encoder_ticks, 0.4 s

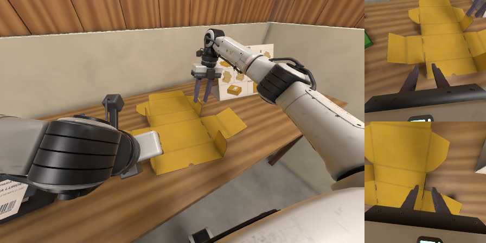R joints 91 25 -72 37 -97 103 -165, 620 -291 90, -4 13 -99, -6 -99 -13, 44. L joints 112 20 -99 133 -108 79 -65, 384 8 104, 52 -15 -84, -7 -99 14, 44. Torso joints 255. Base. Head -19 43. Camera 148 -27 430, 69 -24 -68, -33 -94 0
3082,2337,1232,2467,948,3216,172,44,3326,2277,927,3556,821,2951,1304,44,255,0,0,2048,1829,2535

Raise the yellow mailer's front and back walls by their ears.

3050,2349,1229,2500,947,3190,187,44,3286,2223,845,3567,702,2952,1393,44,256,0,0,2048,1829,2535
